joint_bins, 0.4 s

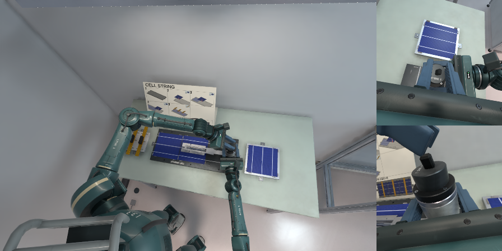R joints 40 15 -62 73 -19 -5 -118, 605 65 95, 71 69 -14, 70 -72 -1, 56. L joints 91 35 -103 87 95 -32 -5, 594 48 185, 40 -58 -71, -82 -57 0, 24. Torso joints 484. Base. Camera 301 -132 1070, 22 41 -88, 72 -68 -14

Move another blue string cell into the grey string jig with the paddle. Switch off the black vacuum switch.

126 127 130 126 127 130 127 108 121 127 131 120 134 128 115 56 128 128 128 128
